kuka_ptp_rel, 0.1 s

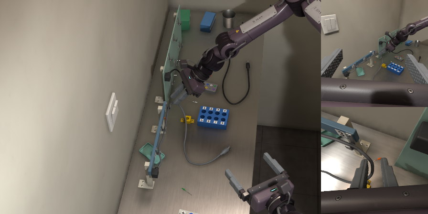R joints 64 74 -96 87 -15 0 -98, 590 -401 928, 66 22 -72, 32 -95 0, 22. L joints -14 27 22 144 -64 7 -130, 387 84 1219, 47 -88 -7, -88 -46 -9, 110. Torso joints 827. Camera 530 819 2381, 6 -63 -77, -100 -1 -7

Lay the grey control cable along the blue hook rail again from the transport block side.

R: PTP_REL {A1 -0.02, A2 -0.06, A3 0.00, A4 -0.05, A5 0.02, A6 0.00, A7 0.00}
R: GRIP(23.8)
